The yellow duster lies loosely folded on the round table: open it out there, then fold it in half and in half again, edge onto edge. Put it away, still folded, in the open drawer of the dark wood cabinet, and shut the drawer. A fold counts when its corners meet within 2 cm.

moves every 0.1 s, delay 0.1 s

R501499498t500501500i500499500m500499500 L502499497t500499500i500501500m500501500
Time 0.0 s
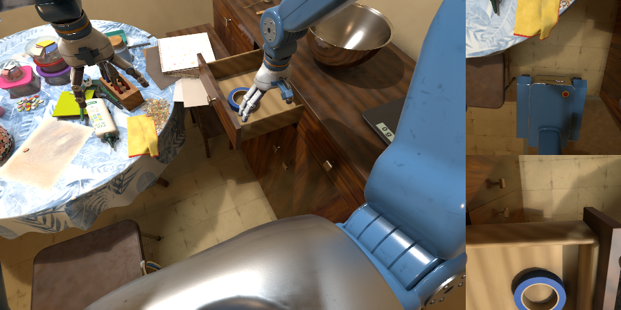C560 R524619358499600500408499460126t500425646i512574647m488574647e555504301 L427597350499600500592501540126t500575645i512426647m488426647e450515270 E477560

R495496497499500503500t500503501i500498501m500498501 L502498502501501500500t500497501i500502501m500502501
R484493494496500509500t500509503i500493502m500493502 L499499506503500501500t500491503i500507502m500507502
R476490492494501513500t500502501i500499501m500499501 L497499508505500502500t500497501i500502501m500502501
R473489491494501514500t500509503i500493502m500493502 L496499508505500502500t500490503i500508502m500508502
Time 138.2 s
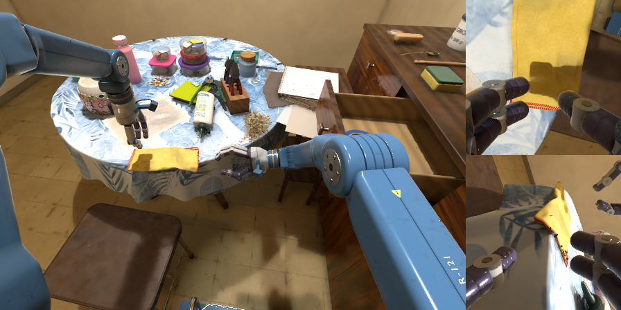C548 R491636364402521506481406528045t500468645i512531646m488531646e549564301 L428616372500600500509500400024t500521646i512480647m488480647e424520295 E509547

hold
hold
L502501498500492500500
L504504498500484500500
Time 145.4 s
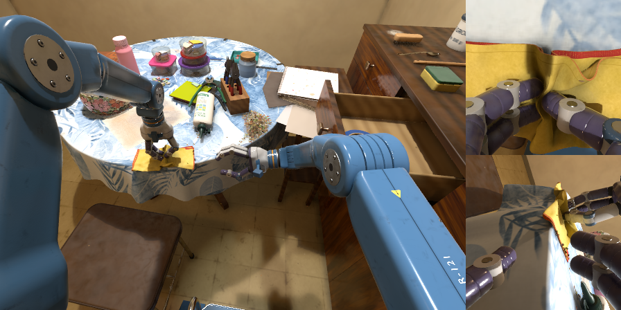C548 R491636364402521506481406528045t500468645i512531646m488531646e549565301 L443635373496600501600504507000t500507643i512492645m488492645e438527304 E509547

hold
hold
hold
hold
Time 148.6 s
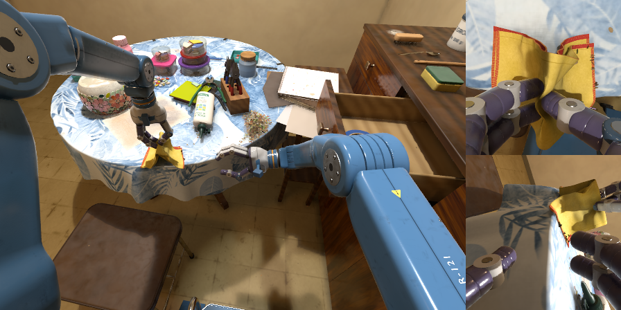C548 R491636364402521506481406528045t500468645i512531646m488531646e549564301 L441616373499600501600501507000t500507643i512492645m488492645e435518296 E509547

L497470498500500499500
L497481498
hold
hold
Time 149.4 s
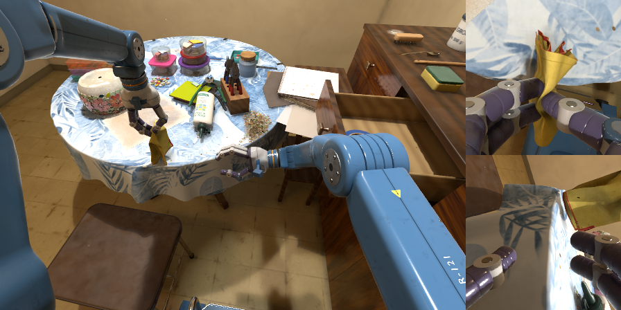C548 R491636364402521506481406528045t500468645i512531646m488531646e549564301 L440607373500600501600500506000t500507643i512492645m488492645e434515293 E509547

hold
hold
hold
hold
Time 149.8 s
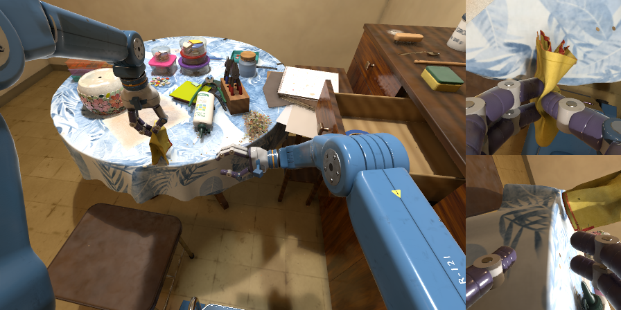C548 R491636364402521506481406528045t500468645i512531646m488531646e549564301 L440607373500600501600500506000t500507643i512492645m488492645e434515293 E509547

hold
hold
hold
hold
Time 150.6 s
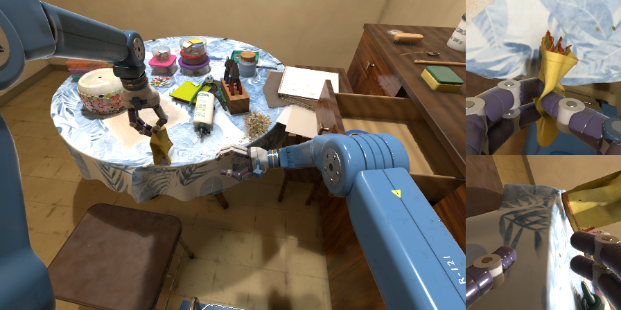C548 R491636364402521506481406528045t500468645i512531646m488531646e549564301 L441607373500600501600500506000t500507643i512492645m488492645e434515293 E509547

hold
hold
hold
hold
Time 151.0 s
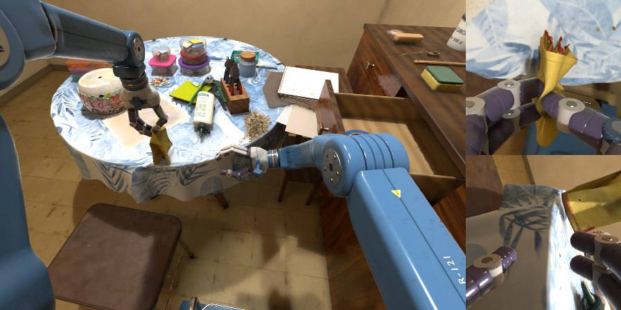C548 R491636364402521506481406528045t500468645i512531646m488531646e549564301 L441607373500600501600500506000t500507643i512492645m488492645e434515293 E509547

hold
hold
hold
hold
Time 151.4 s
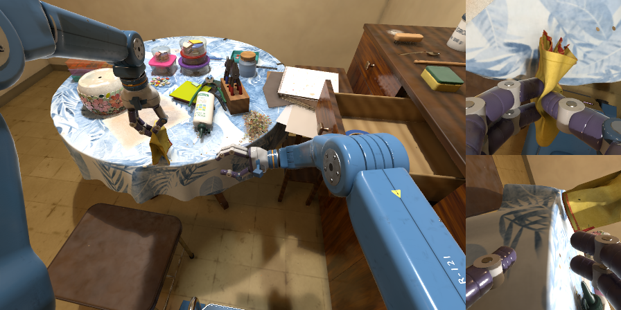C548 R491636364402521506481406528045t500468645i512531646m488531646e549564301 L441607373500600501600500506000t500507643i512492645m488492645e434515293 E509547

hold
hold
hold
hold
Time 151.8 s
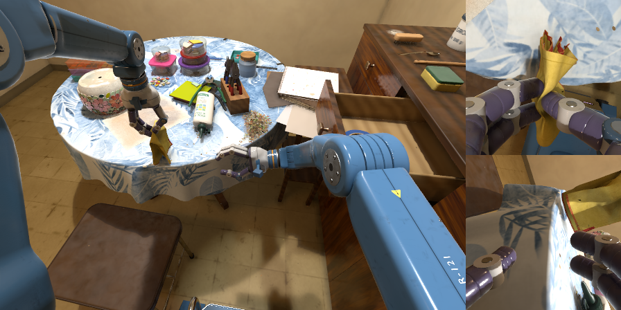C548 R491636364402521506481406528045t500468645i512531646m488531646e549564301 L440607373500600501600500506000t500507643i512492645m488492645e434515293 E509547

hold
hold
hold
hold
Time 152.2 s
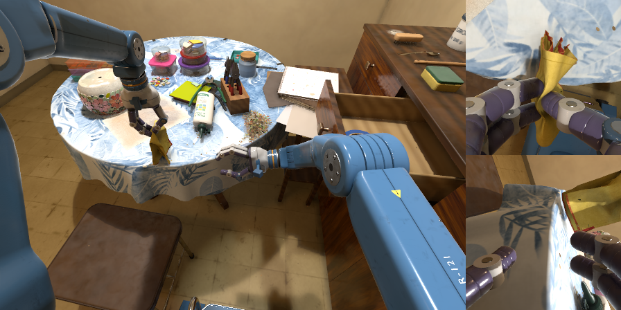C548 R491636364402521506481406528045t500468645i512531646m488531646e549564301 L440607373500600501600500506000t500507643i512492645m488492645e434515293 E509547

hold
hold
hold
hold
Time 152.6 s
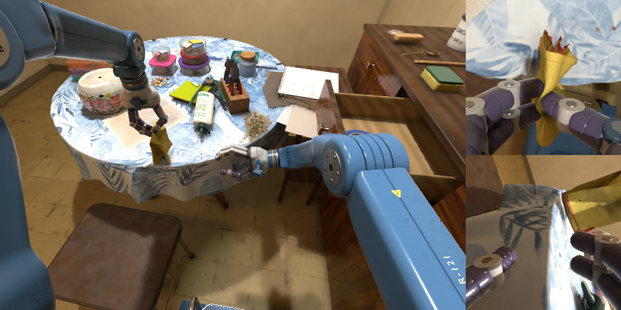C548 R491636364402521506481406528045t500468645i512531646m488531646e549564301 L440607373500600501600500506000t500507643i512492645m488492645e434515293 E509547

hold
hold
hold
hold
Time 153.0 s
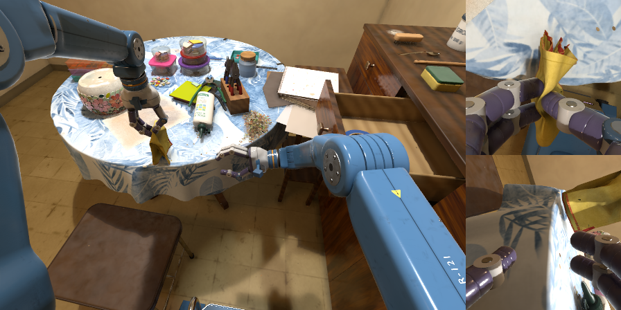C548 R491636364402521506481406528045t500468645i512531646m488531646e549564301 L440607373500600501600500506000t500507643i512492645m488492645e434515293 E509547

hold
hold
hold
hold
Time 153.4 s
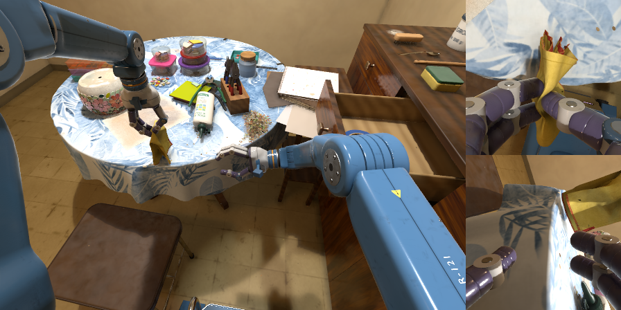C548 R491636364402521506481406528045t500468645i512531646m488531646e549564301 L440607373500600501600500506000t500507643i512492645m488492645e434515293 E509547

hold
hold
hold
hold
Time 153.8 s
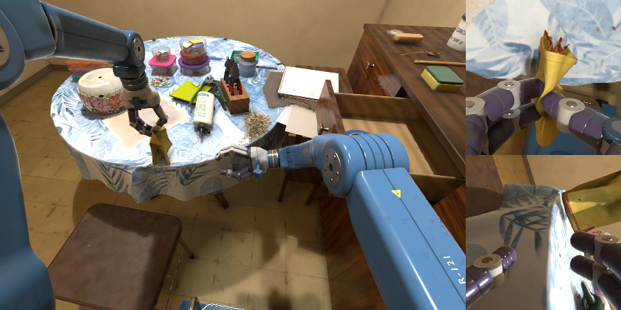C548 R491636364402521506481406528045t500468645i512531646m488531646e549564301 L440607373500600501600500506000t500507643i512492645m488492645e434515293 E509547

hold
hold
hold
hold
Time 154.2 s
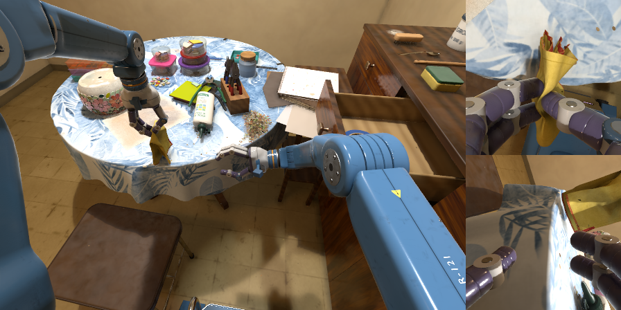C548 R491636364402521506481406528045t500468645i512531646m488531646e549564301 L441607373500600501600500506000t500507643i512492645m488492645e434515293 E509547

hold
hold
hold
hold
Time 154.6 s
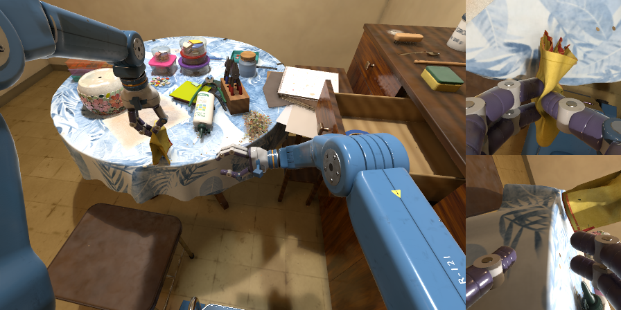C548 R491636364402521506481406528045t500468645i512531646m488531646e549564301 L441607373500600501600500506000t500507643i512492645m488492645e434515293 E509547

hold
L493498497500500508500
L487498496499500516500
L485498495499500520500
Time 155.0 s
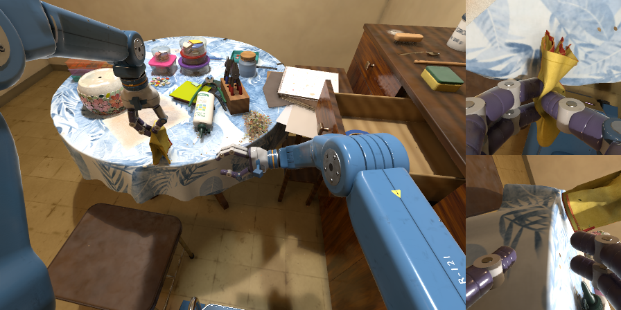C548 R491636364402521506481406528045t500468645i512531646m488531646e549564301 L439607372493600500600507506000t500507643i512492645m488492645e437515293 E509547

L486499496499500520500
L490502497499500519500
L497505498499500518500m500508497
L509511498499500515500
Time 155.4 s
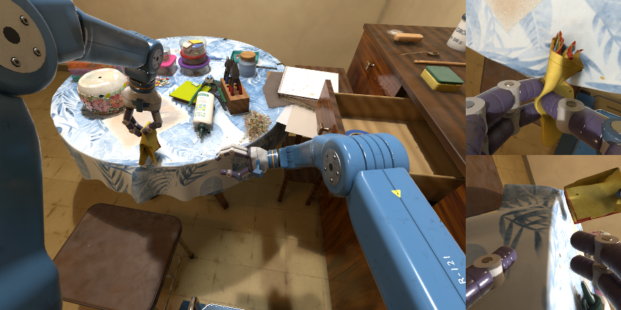C548 R491636364402521506481406528045t500468645i512531646m488531646e549564301 L433607372466594499594534506000t500507643i512492645m488492645e445517296 E509547

L520515499499500512500
L525516499500500509500i500508497
L527515499500500507500
L526516499500500504500
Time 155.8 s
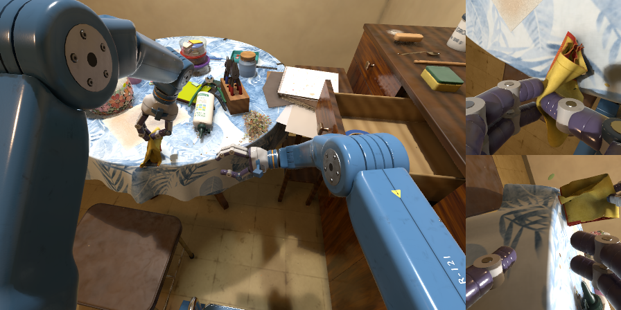C548 R491636364402521506481406528045t500468645i512531646m488531646e549564301 L441613372450587498587550506000t500507642i512492645m488492645e459523299 E509547

L525517500500501502500
L524518499500501501500
L523518499500500501500
L521518499
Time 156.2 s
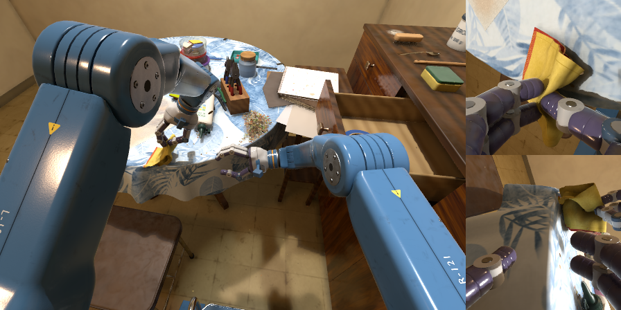C548 R491636364402521506481406528045t500468645i512531646m488531646e549564301 L452621373447585497584553505000t500507643i512493645m488492645e468530302 E509547

L519518499
L518517499
L516516498
L516515498
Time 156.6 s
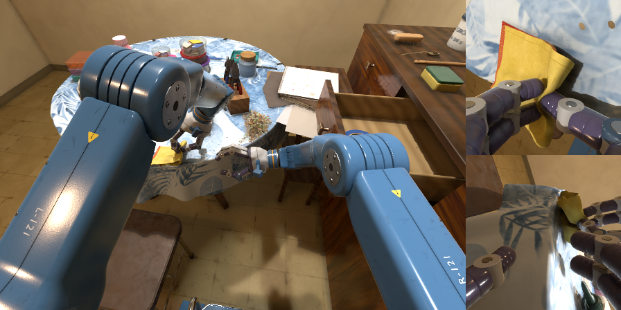C548 R491636364402521506481406528045t500468645i512531646m488531646e549564301 L460629373446584497584554505000t500507643i512493645m488492645e473537304 E509547

L514513498
L509508498
hold
hold
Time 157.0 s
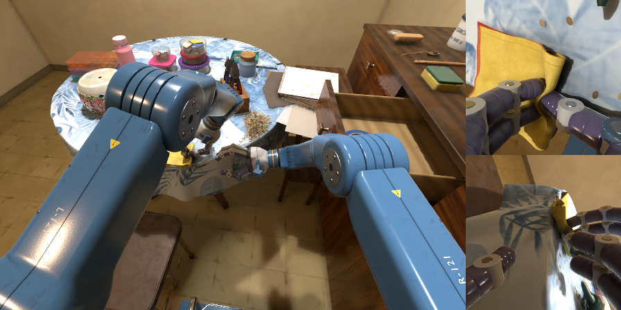C548 R491636364402521506481406528045t500468645i512531646m488531646e549564301 L464634373446584497584554505000t500507643i512493645m488492645e475541305 E509547

hold
hold
hold
hold
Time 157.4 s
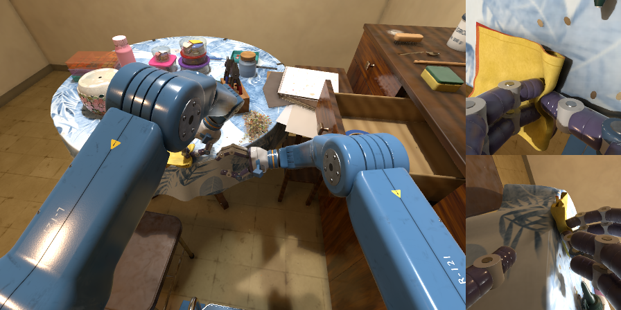C548 R491636364402521506481406528045t500468645i512531646m488531646e549564301 L464634373447585497584553505000t500507643i512493645m488492645e475540305 E509547

hold
hold
hold
hold
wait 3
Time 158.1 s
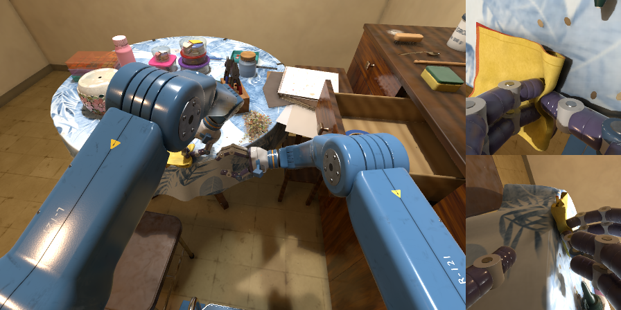C548 R491636364402521506481406528045t500468645i512531646m488531646e549564301 L464634373447585497584553505000t500507643i512493645m488492645e475540305 E509547

hold
L500498498t500493497i500507497m500507497
Lt500495498i500505498m500506498
L501497497t500498499i500503499m500503499
